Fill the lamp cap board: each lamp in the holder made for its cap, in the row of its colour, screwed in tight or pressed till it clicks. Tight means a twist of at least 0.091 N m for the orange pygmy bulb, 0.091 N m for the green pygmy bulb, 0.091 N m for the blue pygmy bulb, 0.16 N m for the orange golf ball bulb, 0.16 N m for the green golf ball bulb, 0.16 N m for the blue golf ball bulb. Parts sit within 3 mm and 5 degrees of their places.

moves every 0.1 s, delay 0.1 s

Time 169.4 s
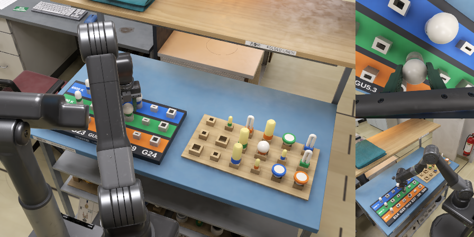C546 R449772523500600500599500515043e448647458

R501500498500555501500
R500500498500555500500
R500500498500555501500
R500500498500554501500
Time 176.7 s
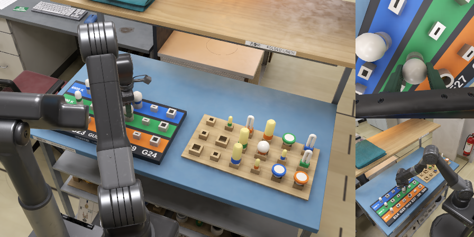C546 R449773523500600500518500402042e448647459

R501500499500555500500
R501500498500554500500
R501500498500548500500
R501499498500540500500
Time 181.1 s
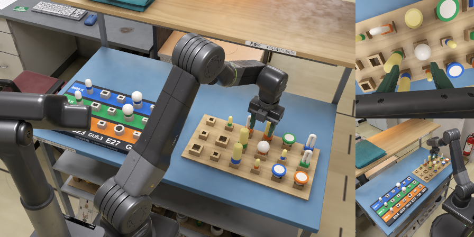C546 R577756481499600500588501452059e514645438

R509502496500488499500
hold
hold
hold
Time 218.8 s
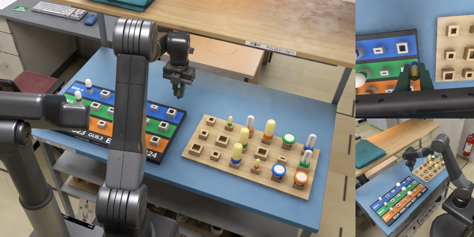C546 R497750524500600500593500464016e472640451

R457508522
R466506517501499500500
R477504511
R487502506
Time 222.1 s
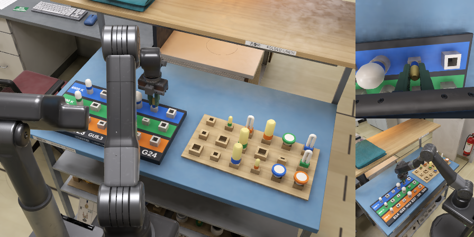C546 R475774535500600500594500465016e461654467

R501497499
hold
hold
R501497499500500500516
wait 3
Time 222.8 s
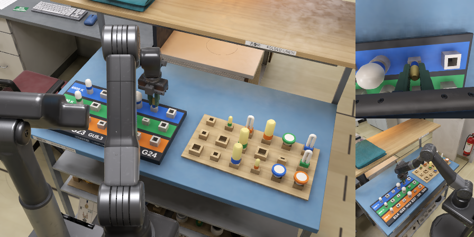C546 R475774535500600500594500465016e461654467

hold
hold
R500496499
R500486499
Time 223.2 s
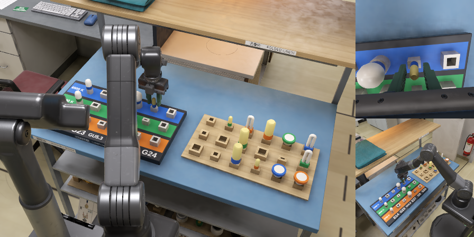C546 R475774535500600500594500465032e461654467

R501474498
R505465497
R517463494
R536470488500501500500
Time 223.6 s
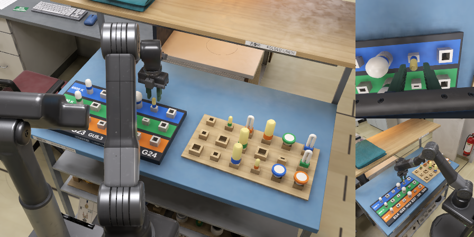C546 R476764535500600500594500465032e462649462

R551480484
R558489483
R559494482501501500500
R559497482502501499500
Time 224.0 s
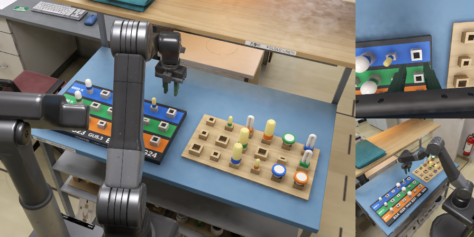C546 R496754530500600500593500464032e472644456

R559498482502501498500
R559500482
R559502483502501499500
R559504483504501498500
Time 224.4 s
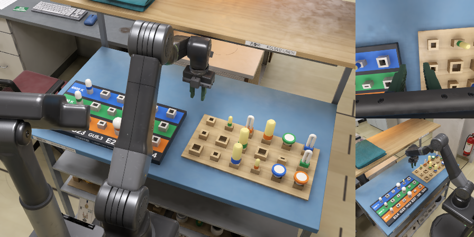C546 R522754523501600503593500463032e484644453

R555505484505501498500
R546506486505501498500
R534505490504500498500
R521503494502500498500
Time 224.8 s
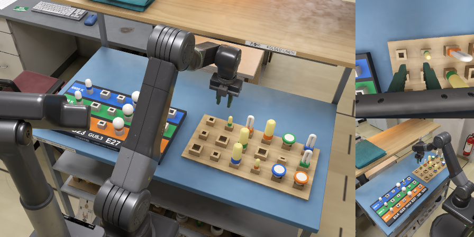C546 R546756517503600509592501461032e496646451

R511501496
R504500498
hold
hold
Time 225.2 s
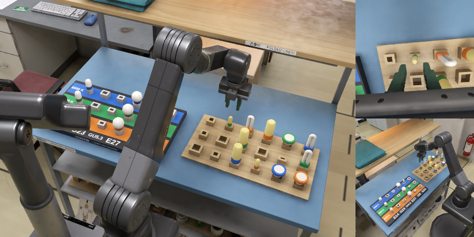C546 R552757515504599511592500461032e499647451

hold
hold
R498499500
hold
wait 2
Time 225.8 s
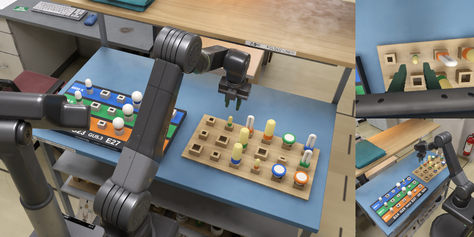C546 R552757516504599511592500462032e499647451

R499511498497500501500
R499522497494500502500
R499525498493500503500
R498522497493501503500
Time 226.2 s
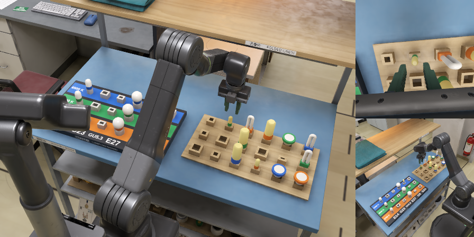C546 R552764515502600505592500462032e501650454

R498521497
R499521499
R499520499
R499518499
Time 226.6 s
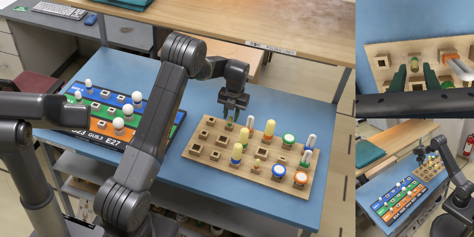C546 R552774515500600500592500461032e504657460

R499512500
R500506500500500500469
hold
hold
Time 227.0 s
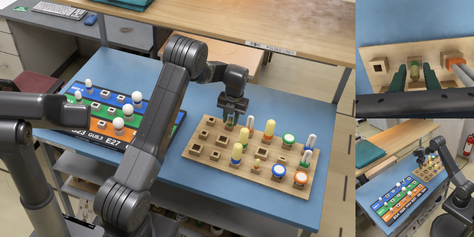C546 R552778515500600500592500461032e504659461

R499499499
hold
hold
R499498499
R499489499
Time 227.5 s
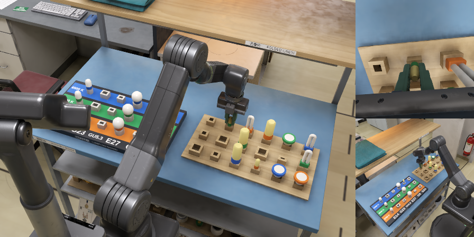C546 R552778515500600500592500461016e504659461

R499480499
R499476499
R499476500
R499477500503499499500
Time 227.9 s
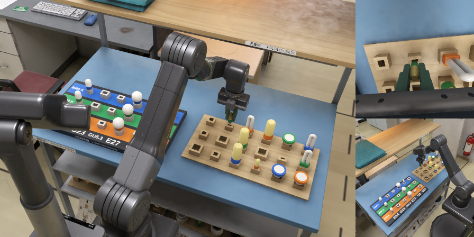C546 R551772514500600500592500461016e503656459

R495477501505499498500
R480473500
R462468501499500500500
R450473501497499501500
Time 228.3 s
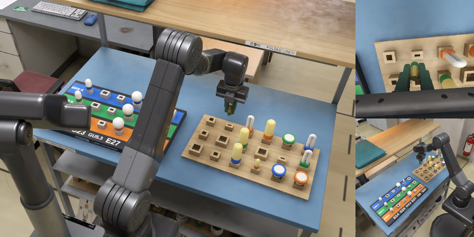C546 R548761515502600505592500461016e498649454

R444483501496499502500
R442491501
R442496501499499501500
R441498501
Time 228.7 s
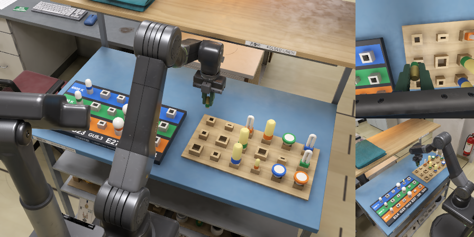C546 R525753515501600500593500462016e485641450

R441499502
R442500502
R442501501500499501500
R442501501
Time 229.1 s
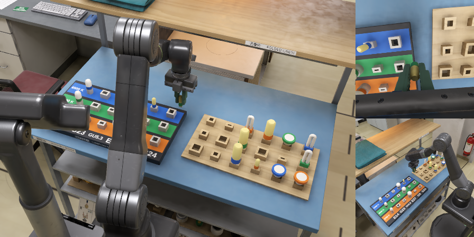C546 R499753516500600500593500463016e473637447

R444501501
R452501501500499500500
R462501501
R474501500
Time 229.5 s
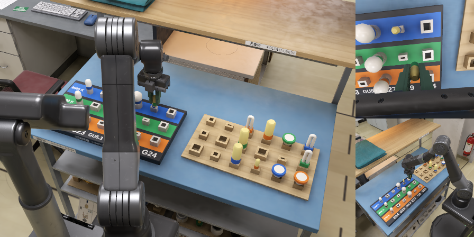C546 R475753516501600500593499464016e462636446

R485501499
R494500499
hold
hold
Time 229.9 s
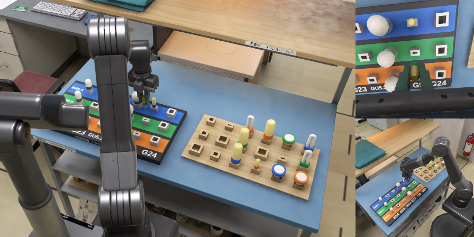C546 R467754516500600500594500465016e458636446

hold
R500499498
R501503498
R501511498
R502519499
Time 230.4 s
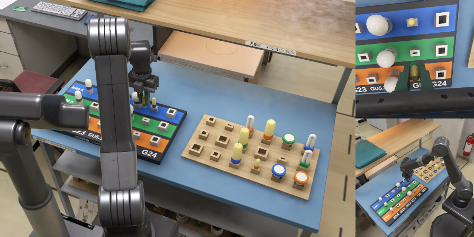C546 R467755516500600500594500465016e458636446

R501526499
R500526499
R500523499
R500516499
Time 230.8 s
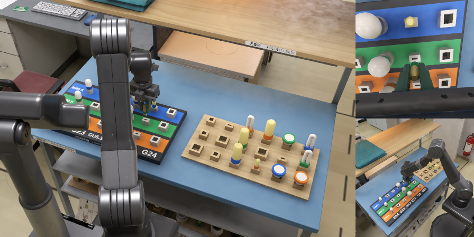C546 R467766516500600500594500465016e458640452

R501511498
R501508498
R500507499
R500507499
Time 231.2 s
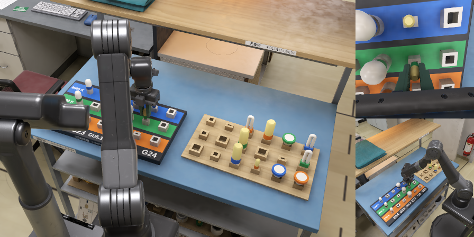C546 R468772516500600500594500465016e457643455

R500506499
R501508499
R500512499
R500510499
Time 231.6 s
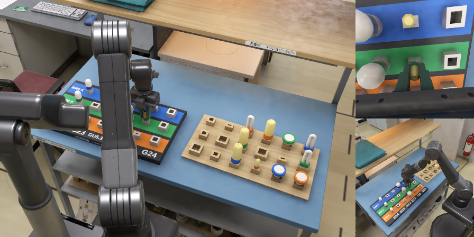C546 R467774516500600500594500465016e457645457

R499502499
R499498499
R499497499
hold
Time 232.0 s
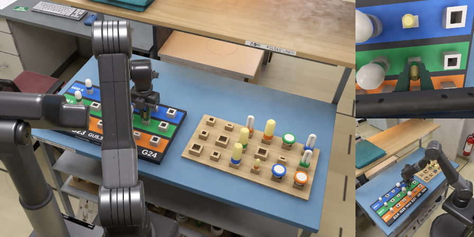C546 R468774516500600500594500465016e457645457

hold
R499497499500500500516
hold
hold
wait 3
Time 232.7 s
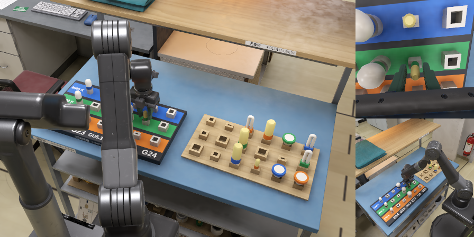C546 R467774516500600500594500465032e457644457

R501494500
R501484499
R503472498
R506463495
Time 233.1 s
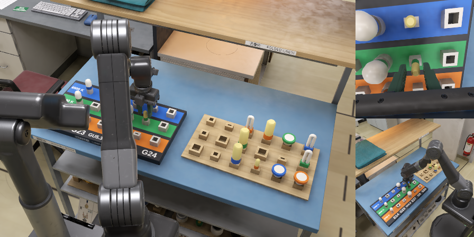C546 R467769516500600500594500465032e457643455

R518462489
R534467480
R546474474
R550481472500501500500
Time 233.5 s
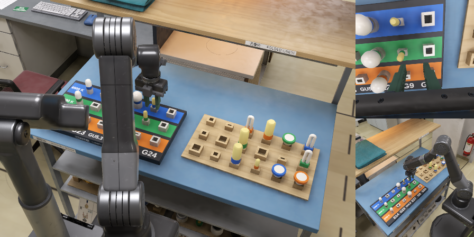C546 R478754511500600500594500465032e462635444

R552488470
R553493469
R553496469
R553498470500501500500
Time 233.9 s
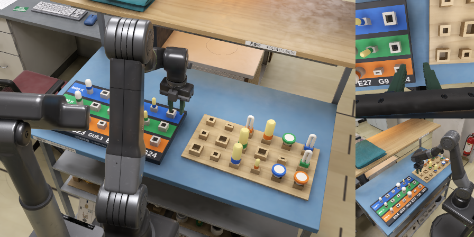C546 R504749497500600500593500464032e474630434

R554500470
R554500470
R553501469
R553502469
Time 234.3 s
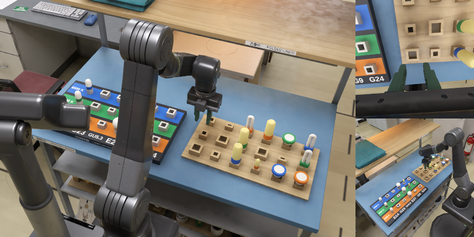C546 R525749486499600501593501463032e482629431

R553503470499501499500
R553506471
R553508471
R553510470
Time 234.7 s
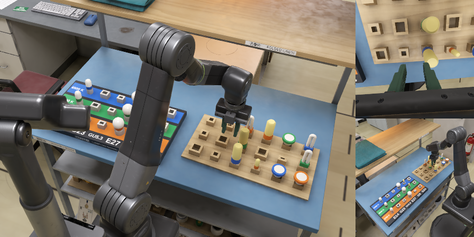C546 R548751474499600500593501462032e494631429

R547510473500501499500
R539510478
R528508484
R517505489
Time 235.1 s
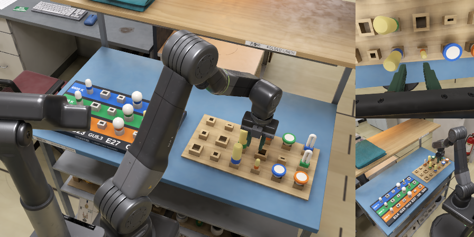C546 R568756464499600500592501461032e506636428

R508502494
hold
hold
hold
R499499499
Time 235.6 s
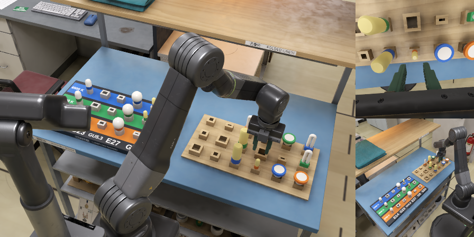C546 R572757462500600500592500461032e510638428

R499501499
R499511499
R499523500
R499535500
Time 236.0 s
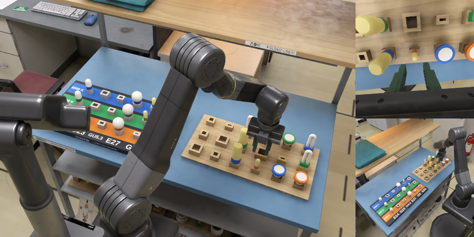C546 R572762462500600500592500461032e512640430

R499540499
R498533499
R498522499
R498512499
